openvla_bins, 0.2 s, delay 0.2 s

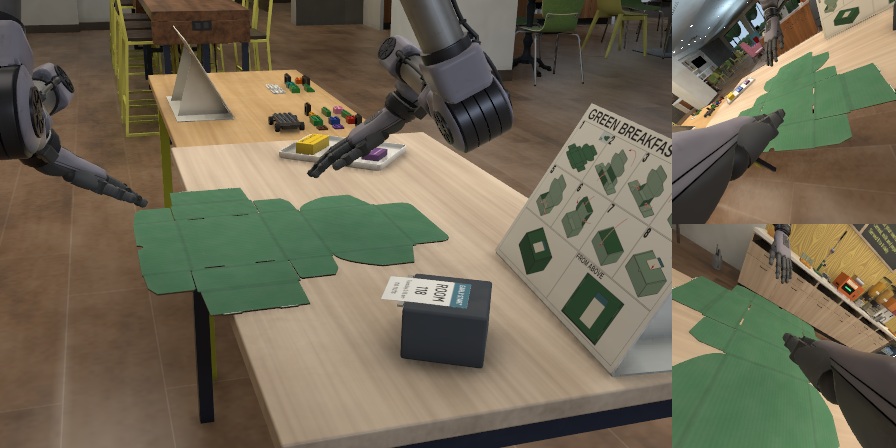R 61 -76 1474, 3 94 35, -100 1 4, 29, tips 55 104 74, 30 143 97, 5 153 102, -20 144 97, -44 120 89. L -391 6 1254, -3 95 33, -64 23 -73, 29, tips 55 -104 74, 30 -143 97, 5 -153 102, -20 -144 98, -44 -122 85. Base. Camera 1345, 1 -94 -35

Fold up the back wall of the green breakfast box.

128 128 128 128 128 128 78 128 128 128 128 128 128 128 128 128 128 128 128 128 128 128 128 128 128 128 128 128 77 128 128 128 128 128 128 128 128 128 128 128 128 128 128 128 127 151 102
